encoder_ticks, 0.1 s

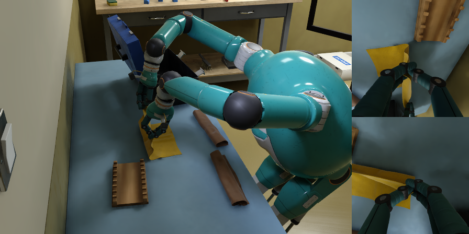R joints 131 78 -89 111 97 -72 136, 548 -183 98, 26 11 -96, 28 -96 -4, 0, tips 0 -1 144, 12 -2 146, -12 3 148. L joints 137 60 -93 105 -80 61 72, 547 27 100, 25 -28 -93, 97 -1 26, 0, tips 0 3 144, 12 5 144, -12 -6 148. Torso joints 336. Base. Camera 688 1076 788, -18 -84 -51, -98 21 0
3541,2938,1032,3316,3146,1229,3597,0,0,-1,144,12,-2,146,-12,3,148,3604,2726,988,3246,1134,2740,2869,0,0,3,144,12,5,144,-12,-6,148,336,0,0,2048

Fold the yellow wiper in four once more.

3550,2969,1003,3376,3112,1274,3626,0,0,16,133,12,-16,137,-12,-16,137,3608,2739,974,3308,1075,2716,2930,0,0,-16,134,12,16,138,-12,15,137,335,0,0,2048
